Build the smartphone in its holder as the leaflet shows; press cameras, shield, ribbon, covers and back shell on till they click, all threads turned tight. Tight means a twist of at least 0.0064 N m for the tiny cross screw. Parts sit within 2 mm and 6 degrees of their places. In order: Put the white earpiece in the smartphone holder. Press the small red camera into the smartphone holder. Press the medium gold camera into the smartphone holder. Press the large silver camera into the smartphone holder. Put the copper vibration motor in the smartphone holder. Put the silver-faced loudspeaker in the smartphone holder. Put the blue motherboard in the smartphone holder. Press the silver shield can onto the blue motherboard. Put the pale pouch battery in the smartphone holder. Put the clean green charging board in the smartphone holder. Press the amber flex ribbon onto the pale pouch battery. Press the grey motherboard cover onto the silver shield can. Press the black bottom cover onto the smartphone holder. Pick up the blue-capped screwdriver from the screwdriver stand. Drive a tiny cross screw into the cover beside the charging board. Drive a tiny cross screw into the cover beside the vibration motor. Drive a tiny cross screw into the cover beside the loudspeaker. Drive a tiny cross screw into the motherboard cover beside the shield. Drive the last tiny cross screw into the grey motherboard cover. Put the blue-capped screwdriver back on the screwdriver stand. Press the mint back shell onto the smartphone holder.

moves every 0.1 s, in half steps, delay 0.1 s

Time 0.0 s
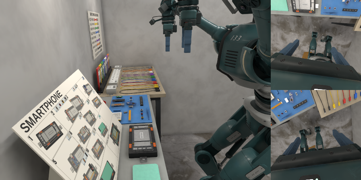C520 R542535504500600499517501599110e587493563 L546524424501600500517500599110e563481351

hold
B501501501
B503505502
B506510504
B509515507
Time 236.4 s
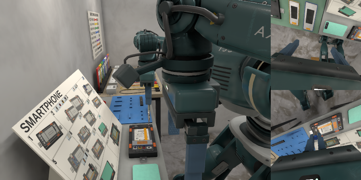C520 R510571411500600499486499401013e510520487 L517549314501600500499500600110e566514260

R502508501500604500500
R499504502501562498500
R499498502501522498500
R500490500
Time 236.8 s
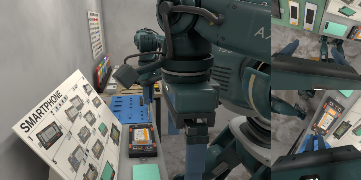C520 R510571411501600499426500433013e510518487 L517549314501600500499500600110e566515260

R500484500
R500490500
hold
hold
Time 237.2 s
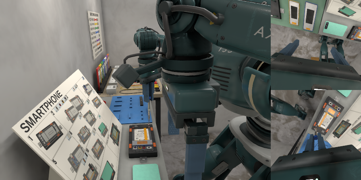C520 R510568411501600500426500433013e510516487 L517549314501600500499500600110e566515260

R499494506500496500500
R499488518498486499500
R498490543498460499500
R497498568500436500500
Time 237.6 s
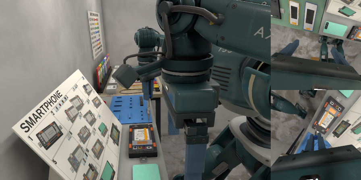C520 R509567414501600499432500427013e512516489 L517549314501600500499500600110e566515260

R495502583500424500500
R492502586500418500500
R493502589502414501500
R494502587502414501500
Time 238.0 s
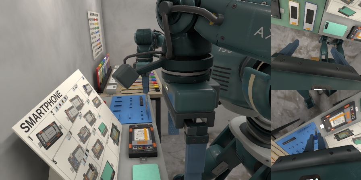C520 R508567432501600499484499401013e523521504 L517549314501600500499500600110e566515260

R494502587500416500500e574510556
R492502586500416500500e575506550
R493500589500414500500
R493502589502414501500
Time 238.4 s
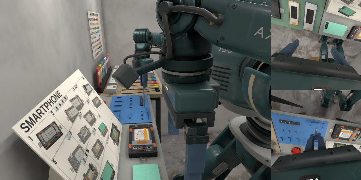C520 R506567452501600499547498412013e539524517 L517549314501600500499500600110e566515260

R494502587502414501500
R492502586500414500500
R492502586500414500500
R494502585500416500500
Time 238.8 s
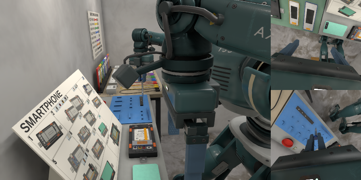C520 R505568469501600499587498451013e555527524 L517549314501600500499500600110e566515260

R495510579500422500500
R494518569502434501500
R497524540502460501500
R499524513
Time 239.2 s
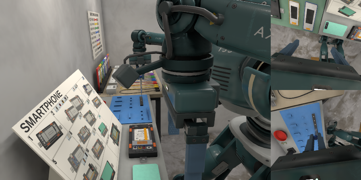C520 R504571488501600499600499510013e566528527 L517549314501600500499500600110e566515260

R500514500
R499504497
hold
hold
R497506501
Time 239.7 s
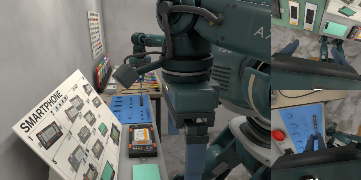C520 R504573489501600500599499513013e568528527 L517549314501600500499500600110e566515260

R497510501
R497510501
R500508500
R500504500
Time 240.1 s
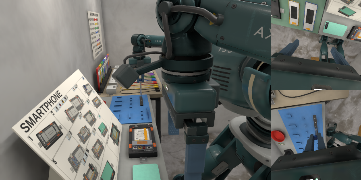C520 R503575489501600500599499513013e567528527 L517549314501600500499500600110e566515260

hold
hold
R500490500
R500476496498496499500
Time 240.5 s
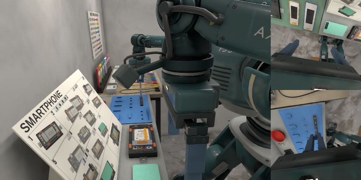C520 R503575489501600500599499513013e567528527 L517549314501600500499500600110e566515260

R495466469498480499500
R490466438500464500500
R488478416502452501500e431492482
R488492404500444500500e425492478
